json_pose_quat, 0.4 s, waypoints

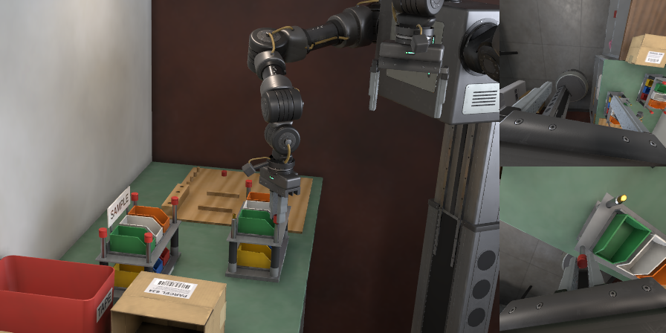R 479 2 177, -1 -1 -100, 22 -98 0, 18. L 400 370 545, 0 0 -100, 76 -65 0, 110. Base. Camera 1140 1410 840, -36 -87 -33, -93 37 4
{"right": {"position": [0.479, 0.002, 0.177], "rotation": [0.002, 0.994, 0.109, -0.004], "gripper": 0.018}, "left": {"position": [0.400, 0.370, 0.545], "rotation": [0.001, -0.907, -0.420, 0.002], "gripper": 0.110}, "base": [0.000, 0.000, 0.000]}

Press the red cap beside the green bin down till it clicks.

{"right": {"position": [0.478, 0.002, 0.181], "rotation": [0.007, 0.994, 0.109, -0.002], "gripper": 0.033}, "left": {"position": [0.401, 0.370, 0.546], "rotation": [0.001, -0.910, -0.414, 0.000]}, "base": [0.000, 0.000, -0.001]}
